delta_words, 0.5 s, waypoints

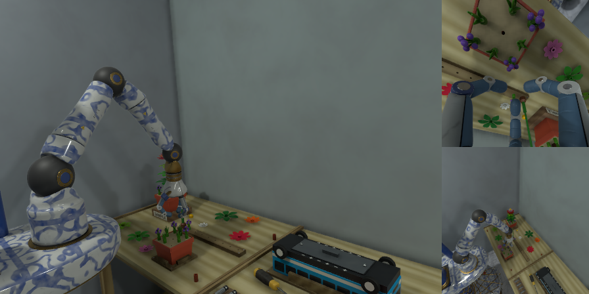R -201 470 1150, -4 100 7, -71 -8 70, 31, tips 0 -24 132, 20 12 133, -20 12 133. Base. Camera 599, -1 18 98, 100 6 0

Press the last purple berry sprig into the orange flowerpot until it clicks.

R right 32 down 63 away 116 tipaway 6 ccw 15 tipleft 1 close 1t500500500i500499500m500500500 B500500500
